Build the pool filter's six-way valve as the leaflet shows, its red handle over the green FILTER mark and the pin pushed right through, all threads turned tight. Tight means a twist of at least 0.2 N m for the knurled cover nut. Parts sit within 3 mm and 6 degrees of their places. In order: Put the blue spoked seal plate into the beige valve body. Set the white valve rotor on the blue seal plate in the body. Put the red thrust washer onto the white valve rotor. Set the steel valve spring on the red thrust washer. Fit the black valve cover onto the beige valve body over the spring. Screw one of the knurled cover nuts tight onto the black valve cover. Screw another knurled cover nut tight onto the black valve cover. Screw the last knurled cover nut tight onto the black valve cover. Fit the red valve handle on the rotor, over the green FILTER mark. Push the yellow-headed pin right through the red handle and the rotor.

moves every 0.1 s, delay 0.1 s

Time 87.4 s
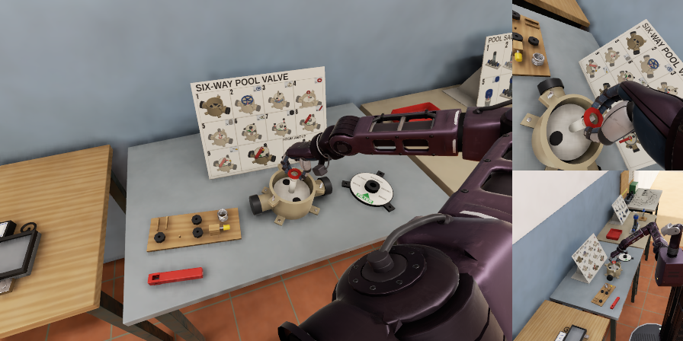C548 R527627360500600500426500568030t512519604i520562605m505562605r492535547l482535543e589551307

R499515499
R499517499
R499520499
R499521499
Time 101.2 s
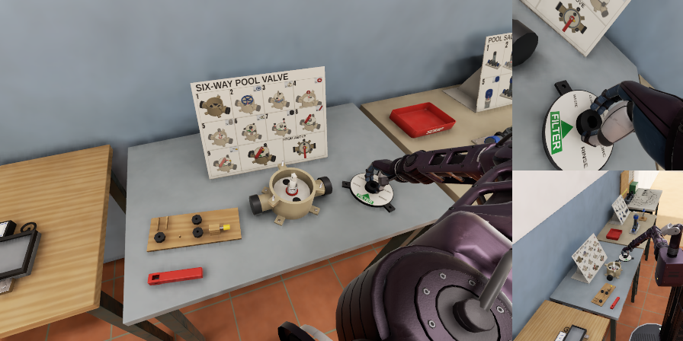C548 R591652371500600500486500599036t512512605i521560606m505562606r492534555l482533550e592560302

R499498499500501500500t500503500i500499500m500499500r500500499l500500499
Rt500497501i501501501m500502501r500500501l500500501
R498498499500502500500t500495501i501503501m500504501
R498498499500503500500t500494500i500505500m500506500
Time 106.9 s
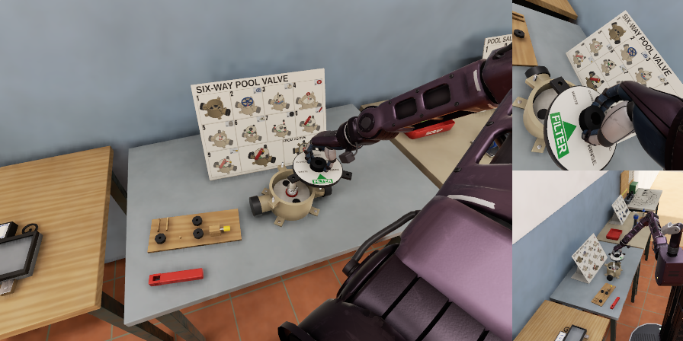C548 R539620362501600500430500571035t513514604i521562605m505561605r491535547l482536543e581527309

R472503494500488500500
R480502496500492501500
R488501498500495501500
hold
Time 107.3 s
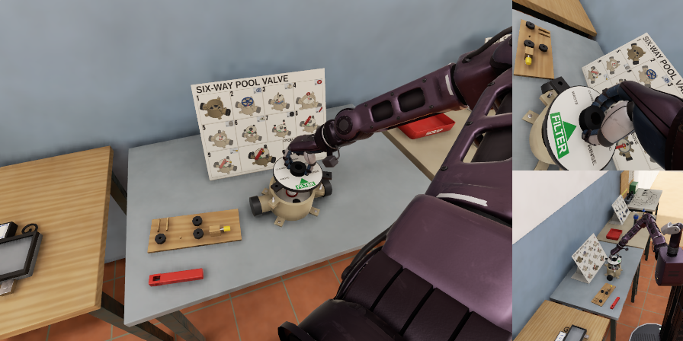C549 R527622360500600500418501557035t513514604i521562605m505561605r491535547l482536543e578531313

R499499499
hold
hold
hold
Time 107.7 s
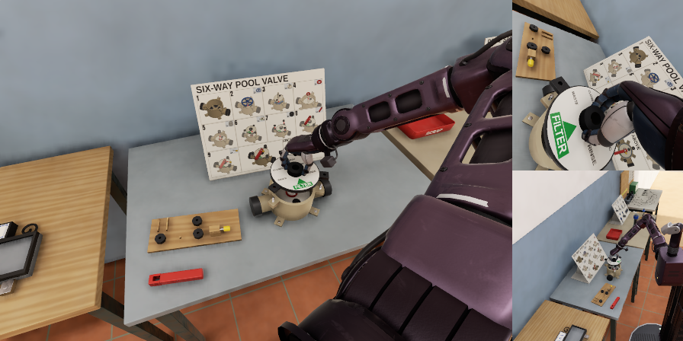C548 R526622360500600500417500556035t513514604i521562605m505561605r491535547l482536543e578532314

hold
R500500499
R500501499
hold
R499499499
hold
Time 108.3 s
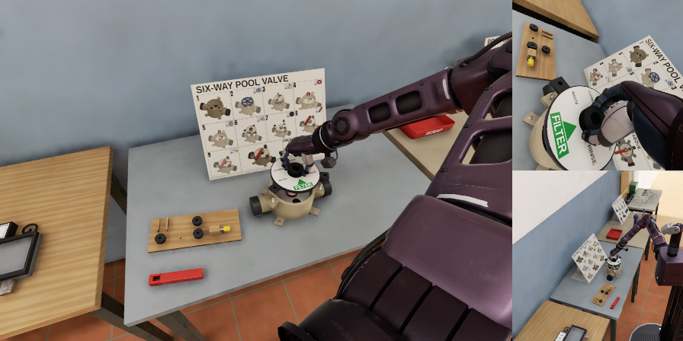C548 R526622360500600500417500556035t513514604i521562605m505561605r491535547l482536543e579532314

R499500499
R499504500
R499508500
R499510500
R499510499
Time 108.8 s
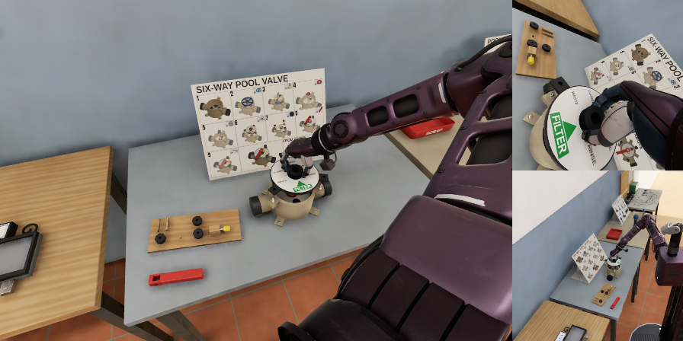C548 R526625360500600500417500556035t513514604i521562605m505561605r491535547l482536543e578534314

R499510499501499500500
R499509499
hold
R499501499i498490498m501491496r500501500
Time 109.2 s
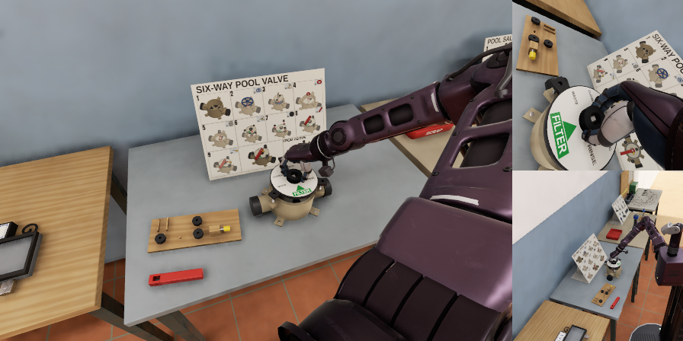C548 R526629361500600500417500555035t513514604i521562605m505561605r491535547l482536543e578538316

hold
hold
hold
R499501499
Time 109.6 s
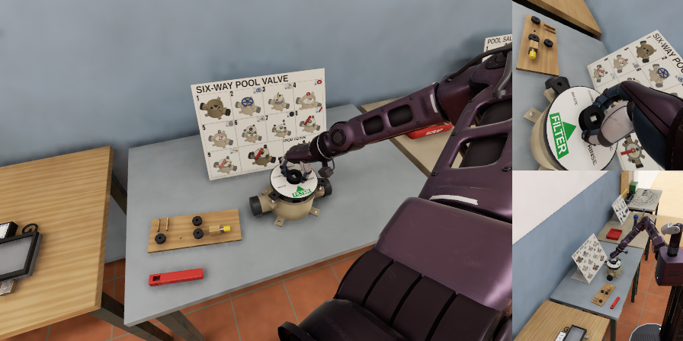C548 R526630361500600500417500555035t513514604i520562605m506561605r491536547l482536543e578538316

R498502499
R498503499
R499502499
R499502499
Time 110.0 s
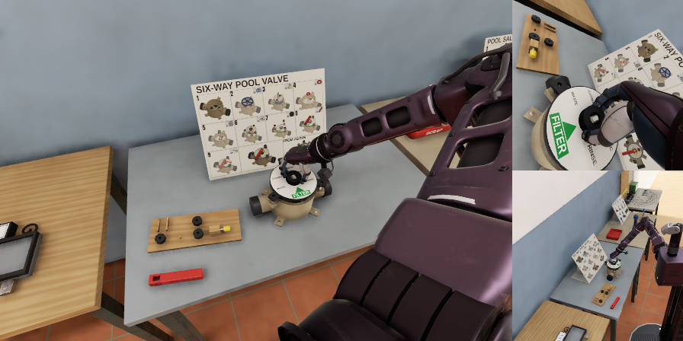C548 R526631361500600500417500555035t513514604i520562605m506561605r491536547l482536543e578539316

R499502499
R499503499
R499504499
R500504499
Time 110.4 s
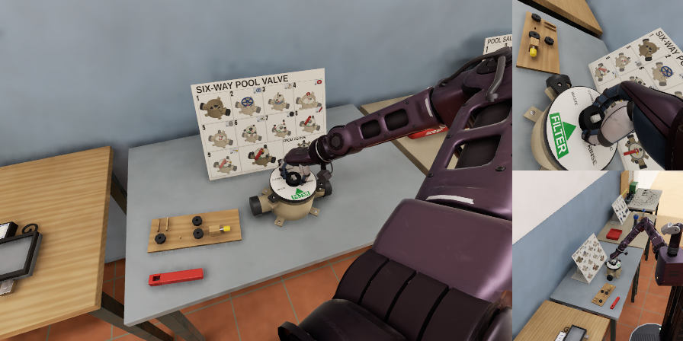C548 R526633361500600500417500555035t513514604i520562605m506561605r491536547l482536543e578540317

R500504499
R499504499
R499504499
R499503499
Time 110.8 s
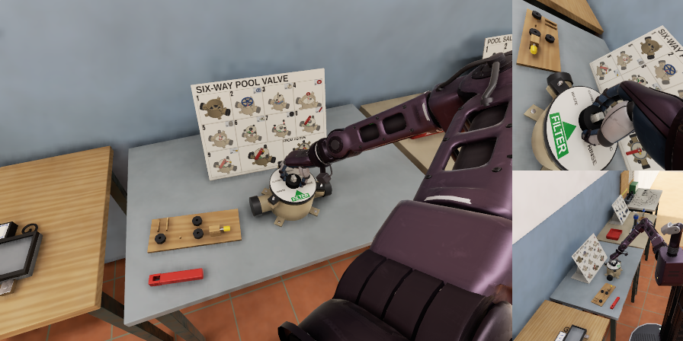C548 R526635361500600500417500555035t513514604i520562605m506561605r491536547l482536543e578542317

R499502499
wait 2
Rt501518496i499491498m499492498
Rt501509499i499496499m500496499
Rt500499500i500501500m500501500
Rt500497500i500502500m501502500
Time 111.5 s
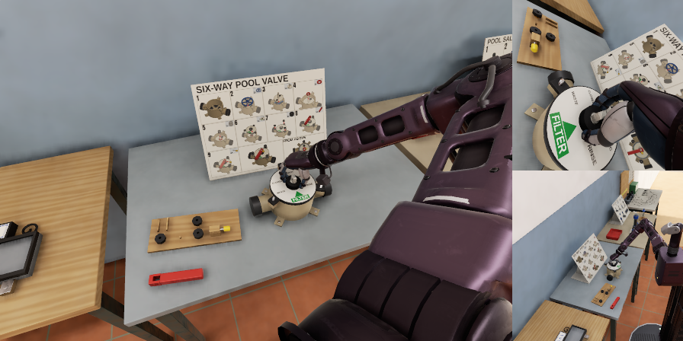C548 R526636361500600500417500555036t513514605i520563605m506562605r491536547l482536543e578543317

Rt500496500i500504500m500504500
R499499499t500493500i500509500m500509500r500500501l500499502
Ri500508500r500499503l500499503
Rt500497500i500505500r500497504l500499503
Rr500499505l501498504
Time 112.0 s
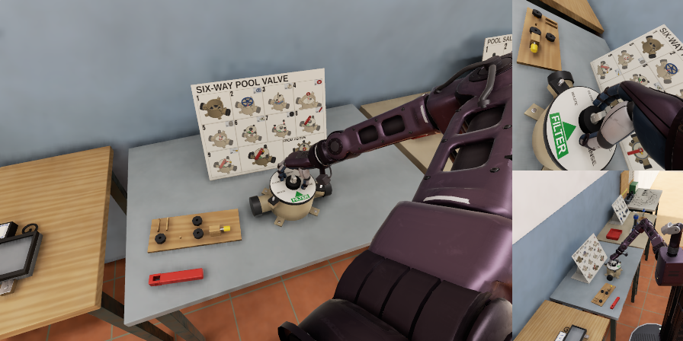C548 R526636361500600500417500555052t513507605i520571605m506571605r491535549l481535545e578543317

R499495499l500499503
R499484499r500500503l500500502
R499476499l500500501
R499473499r500500502l501500501
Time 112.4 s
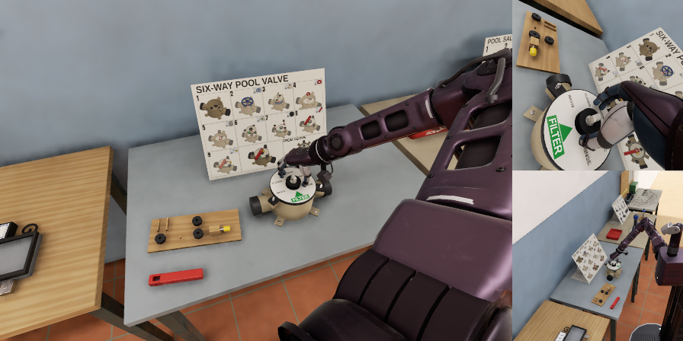C549 R526633361500600500417500555052t513507605i520572605m506572605r491534553l481533548e578540316

R499478499r500500502
R499489499l500500501
Rl500500501
hold
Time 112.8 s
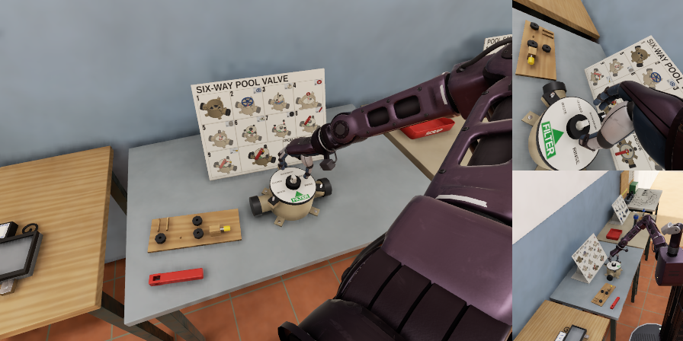C548 R526624361500600501417500555052t513507605i520572605m506572605r492534555l482533549e579534314

hold
Ri500501500m499500500
Rt500496501i499505501m499490497
Rt500490500i496511500m498475486
Rt500486499i495514499m499468470
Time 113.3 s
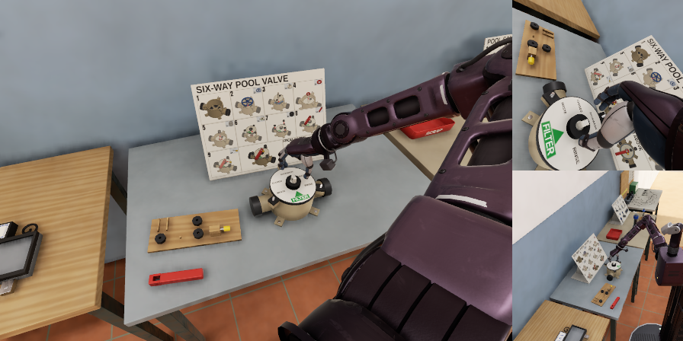C548 R526624361500600500417500555053t513505605i520575606m505567603r492534555l482533550e579534314

Rt500487498i495512498m501476465
Rt500491498i496507498m501488475
hold
Rm500498494
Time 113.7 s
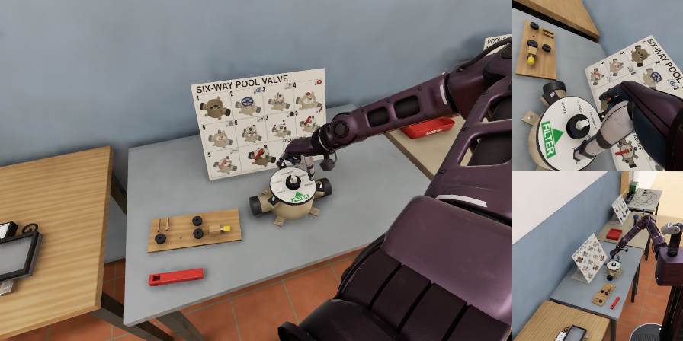C548 R526624361500600500417500555059t513491603i514588604m505537568r492534555l482533550e579534314

Rt500499500m500500495
hold
hold
hold
Re505505497
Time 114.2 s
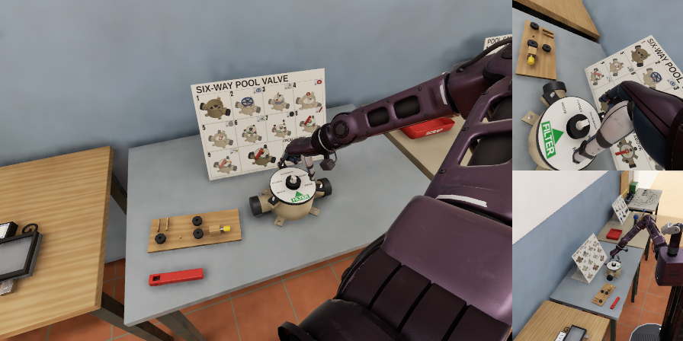C548 R526624361500600500417500555060t513489603i513586605m505537562r492534555l482533550e579534314

Re509510495
Re511514494
Re511516494
Re511516493
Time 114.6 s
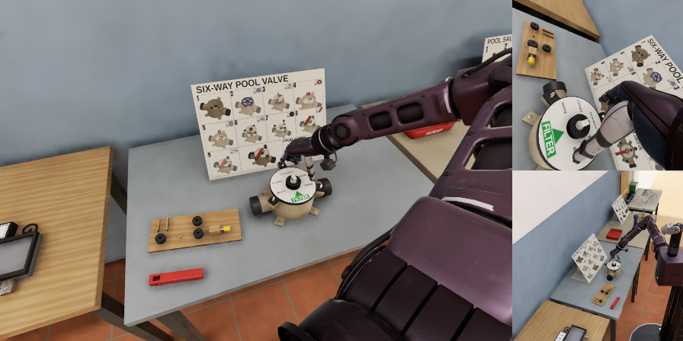C548 R526624361500600500417500555059t513489603i513586605m505537562r492534555l482533550e582537313

R498500498t500507501i500496500e509516494
R490501495500499500500t500516501i500488500e507519496
R480502492500497500500t500516501i500489500
R468504488500494500500t500513500
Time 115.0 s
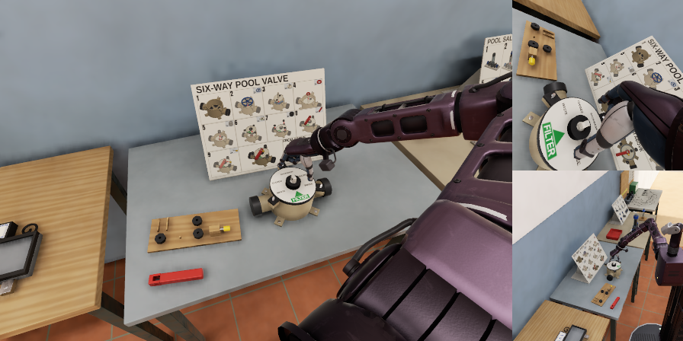C548 R525624360500600500416500555050t513496604i513581606m505537562r492534555l482533550e586544310

R458506484499492499500t500512500i500492499
R453507483500492500500t500507500i500494500
R451507482501492500500t500506500
R450508481500491500500i500495500
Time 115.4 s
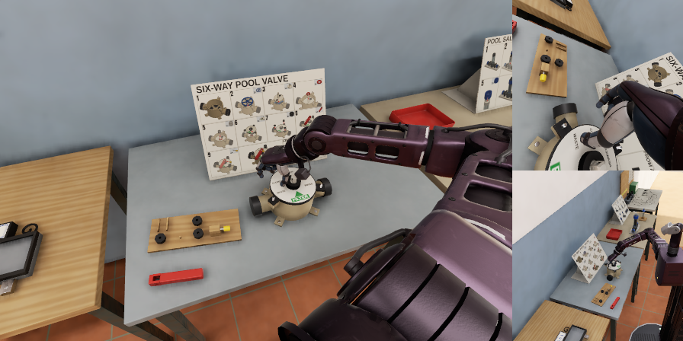C548 R508627354500600500411500546029t513512604i513569605m505537562r492534555l482533550e584569310

R450509481500491500500t500503500i500495500
R450510481500491500500t500501500i500497500
R451511481500491500500t500505499i500494499
R452511482500491500500t499500500i499500500
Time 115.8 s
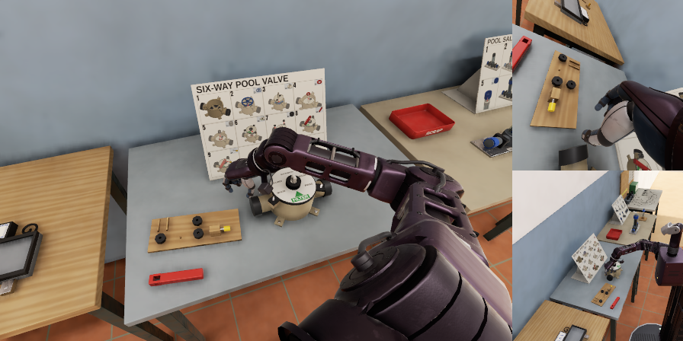C548 R487631346500600500406500534023t513515604i513564605m505537562r492534555l482533550e570590313

R452511482501492500500t500499500i500501500
R451511481501492501500
R451511481500491501500i500501500
R453511481500491500500
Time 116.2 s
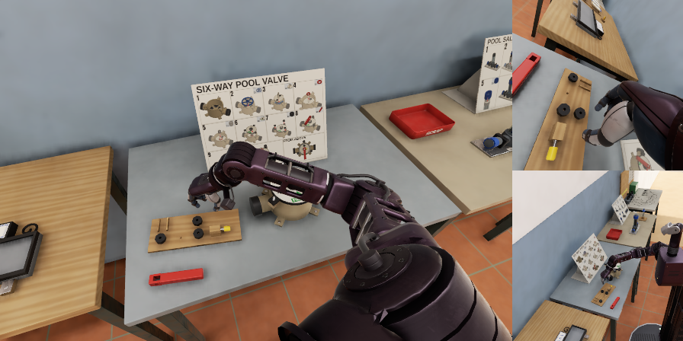C548 R466636339500600500402500521023t513515604i513564605m505537562r492534555l482533550e551601315

R453511481500492500500
R456511483500492500500
R460511485501493500500
R470509488501495501500
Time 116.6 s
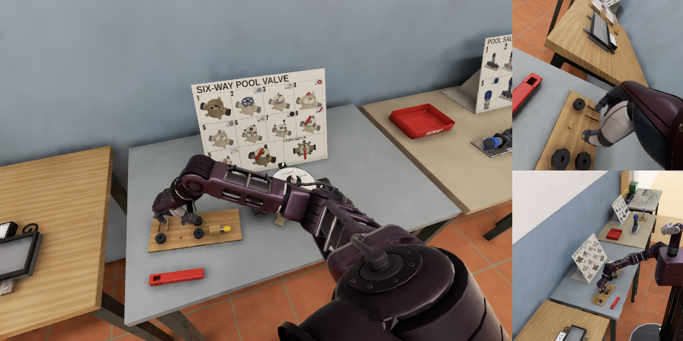C548 R446641331501600500400501508023t513514604i513564605m505537562r492534555l482533550e532606315

R480505491500496501500
R491502495
R497500498
hold
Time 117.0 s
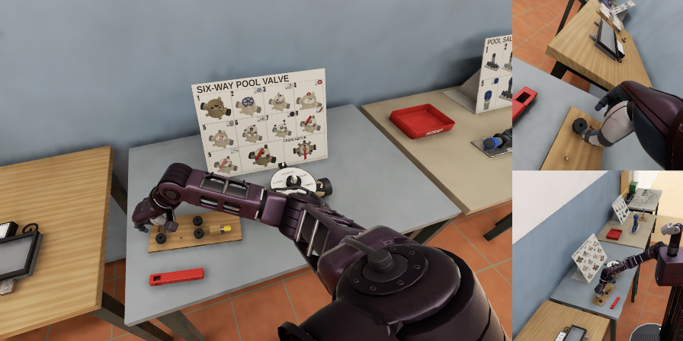C548 R436644328500600500400500502023t513514604i513564605m505537562r492534555l482533550e524607314

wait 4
R501500499
hold
hold
hold
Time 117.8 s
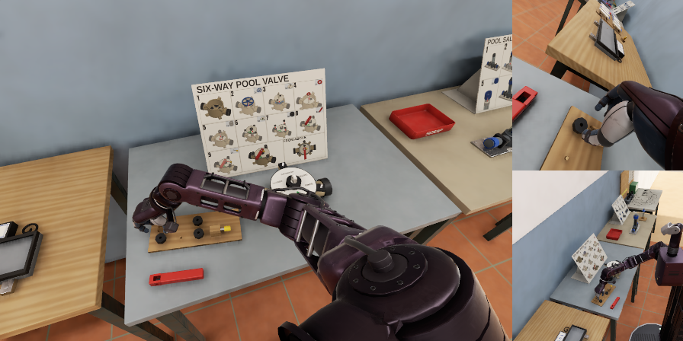C548 R437644328500600500400500502023t513514604i513564605m505537562r492534555l482533550e524607314

R499507499
R500515499
R500519499
R500518499t500506500i500494500
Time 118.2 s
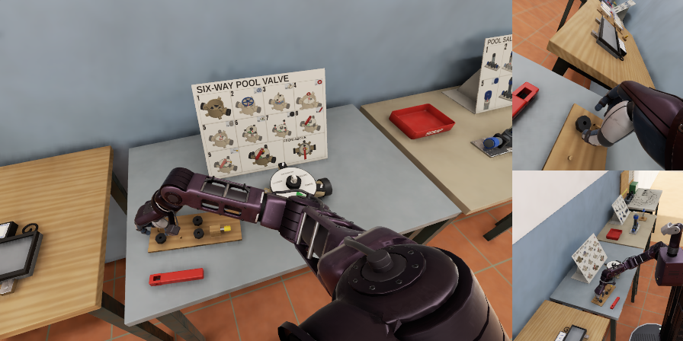C548 R437648328500600500400500502023t513514604i513564605m505537562r492534555l482533550e524608313

R500516499t500512500i500488500
R500513498t500512500i500488500
R499508498t500503500i500496500
R500503499t501504499i501496499m500500499r500500499
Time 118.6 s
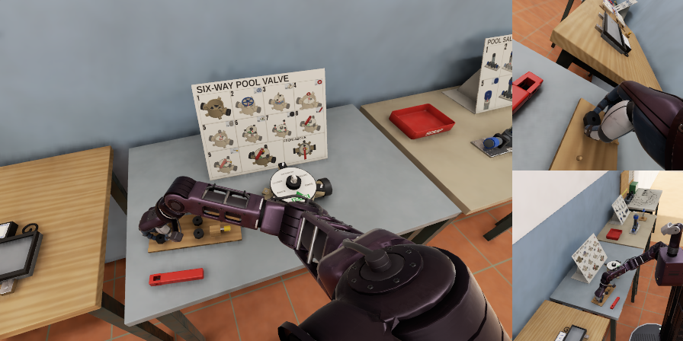C548 R437654328500600500400500502012t513522605i513556606m505537562r492534555l482533550e523610311

Rt501509497i502491497m500500497r500500497l501500498
Rt501513496i502488496
Rm500500497
Rt501514496i501487496m500500497r500500498l500500498
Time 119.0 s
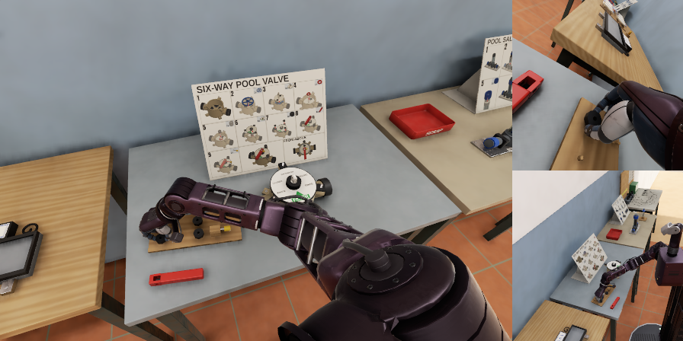C548 R437655328500600500400500502011t513523604i513555605m505537559r492534553l482533548e523610311

Rt501513497r500500498
Rm500500497r500500498l500500498
R500498499r500500498l500500498
R501490500
R505480501500499500500m500500498r500500498l500501498
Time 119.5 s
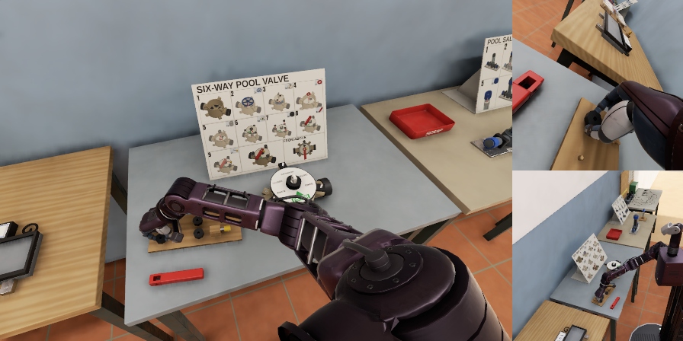C548 R437655328500600500400500502011t513523604i512555605m505537556r492534551l482533546e524610311

R519475504500496500500
R533474508500494500500
R544478510500492500500m500501498r500501499l500501499
R549483511500490500500
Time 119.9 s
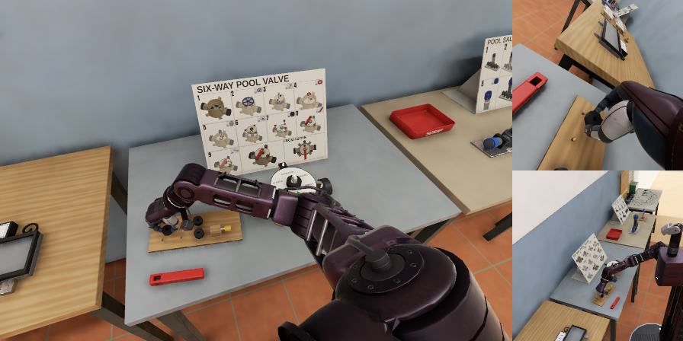C548 R445645330500600500400500497011t513523604i512555605m505537554r492533549l482534544e532606315

R551485512500490500500
R550486512500490499500
R551487512499490499500r500501499
R552486513499490500500
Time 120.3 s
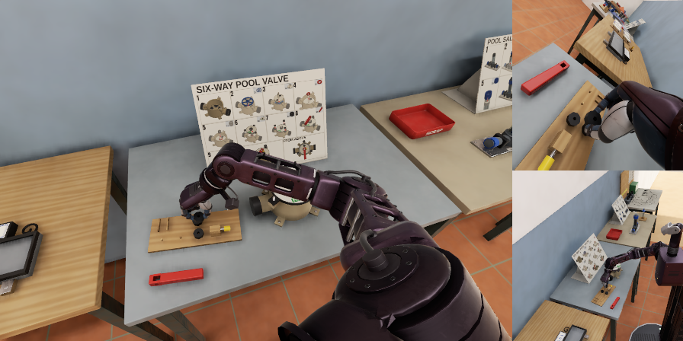C548 R464639335500600501401500485011t513523604i512555605m505538552r492534548l482535543e550598318

R551486512500490500500
R551486513500490500500
R550486513499490499500
R550487512499490499500
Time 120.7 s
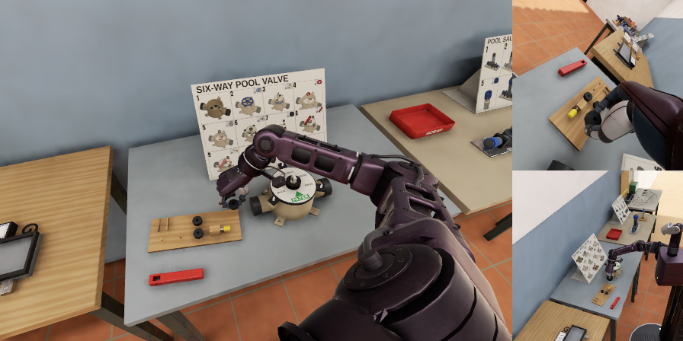C548 R489632341499600501405500468011t513523604i512555605m505538552r492535547l482535543e567588317

R546488511500491500500
R538491509500492500500e517476497
R525500506e510483499
R513508504500498499500e503494500
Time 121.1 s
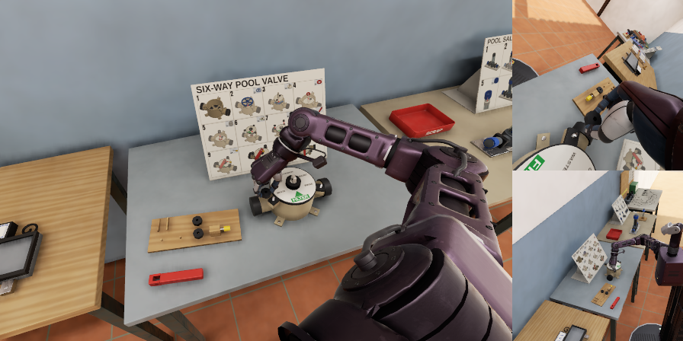C548 R508628346499600500410500456011t513523604i512555605m505538552r492535547l482535543e576577315

R505508501
hold
hold
hold
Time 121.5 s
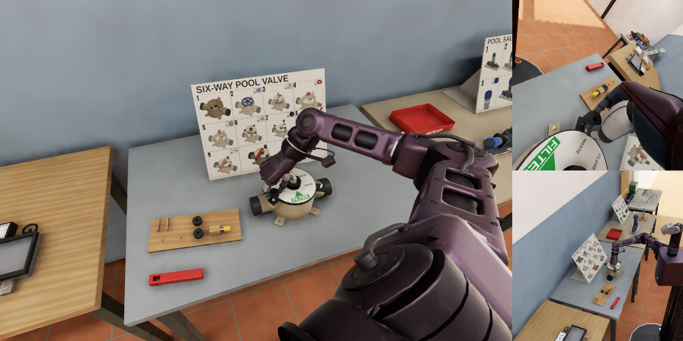C548 R512630347500600500411500454011t513523604i512555605m505538552r492535547l482535543e578575314

R499501500
R499503500
R500504499
R500504499
R500503499
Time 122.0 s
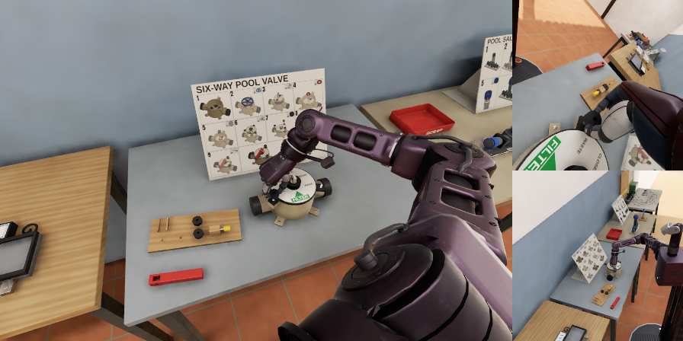C548 R512631347500600500411500454011t513523604i512555605m505538552r492535547l482535543e577576314

R499503499
R499504499
R499504500
R499503499
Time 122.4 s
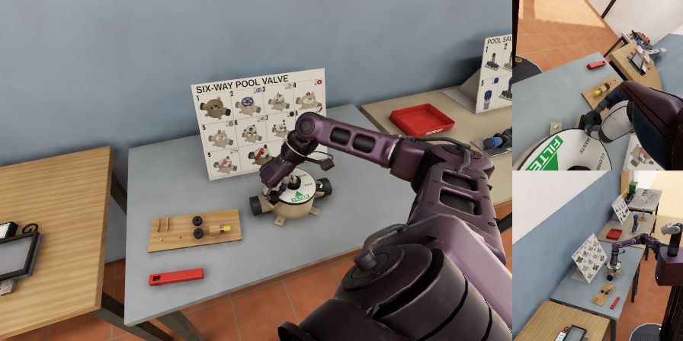C548 R512633347500600500411500454011t513523604i512555605m505538552r492535547l482535543e577577314

hold
R500500499
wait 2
Rt500507499i501493499
R500499499t500501500i500500501
Rt500498500i500502500
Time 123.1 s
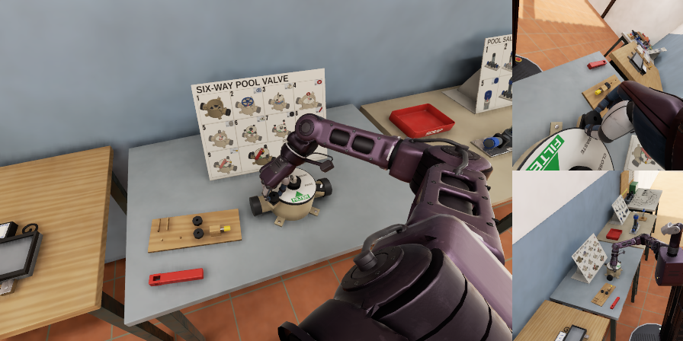C548 R512634347500600500411500454011t512523604i512556605m505538552r492535547l482535543e577577314

Rt500496500i500503500
hold
hold
Rt500498500m500499503r500500501l500499502
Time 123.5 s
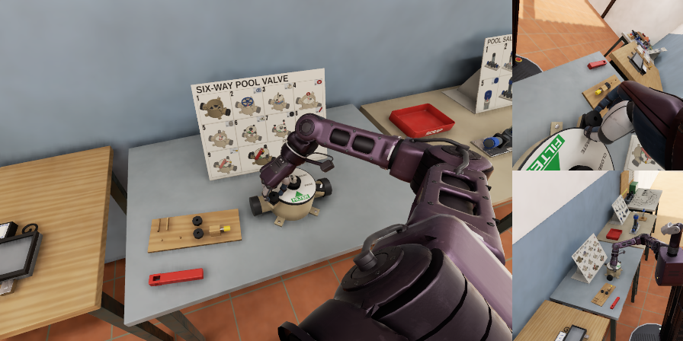C548 R512634347500600500411500454017t512519605i512559606m505538552r492535547l482535543e577577314

Rm500499506r500499503
R498499499i500501500m500499507l501498505
Rm500499506r500499506l500500503
Rm500500504l500500503
Rm500500502l500500501
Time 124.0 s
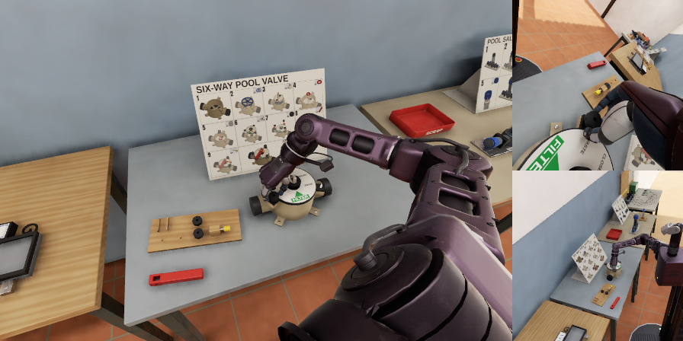C548 R512634347500600500411500454018t512518604i512561606m505536559r492534551l482533547e577577314

Rm500500502r500500502l500500501
R499500500m500501501l500500501
R504500498
R513501495m500501501l501499502
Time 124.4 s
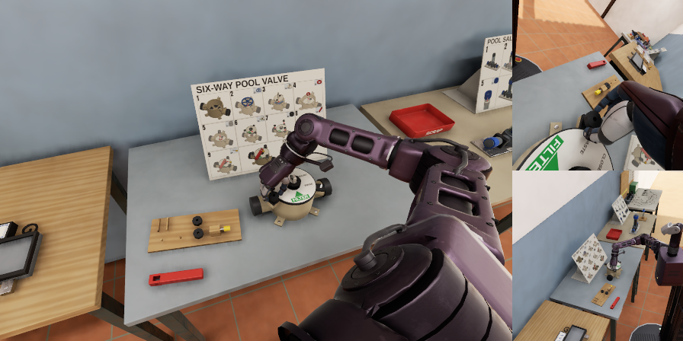C548 R512634347500600500411500454018t512518604i512561606m505536562r492534555l481534549e577577314

R513501498
R504501507
R496500516i501496499
R494500522500500500500i500493499
